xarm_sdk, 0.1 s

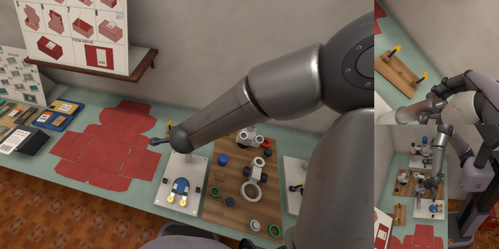R 407 25 197, 0 -1 -100, 99 -16 0, 18, tips 13 24 104, 21 54 105, 5 55 106, -9 36 47. Base. Camera 125 6 682, 59 5 -81, 8 -100 0
arm.set_servo_cartesian([406.7, 24.6, 197.2, 180.0, 0.3, 81.0])
arm.set_gripper_position(189)
arm.move_thumb(13.5, 23.6, 104.2)
arm.move_index(20.5, 53.8, 105.3)
arm.move_middle(5.3, 54.5, 105.6)
arm.move_ring(-8.5, 36.0, 46.8)
base.move(0.0, 0.0, 0.0)

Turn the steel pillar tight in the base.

arm.set_servo_cartesian([406.0, 25.3, 198.8, 180.0, -0.2, 108.7])
arm.set_gripper_position(202)
arm.move_thumb(13.0, 22.0, 104.2)
arm.move_index(20.4, 55.3, 105.3)
arm.move_middle(5.2, 56.0, 105.5)
arm.move_ring(-8.5, 35.5, 46.9)
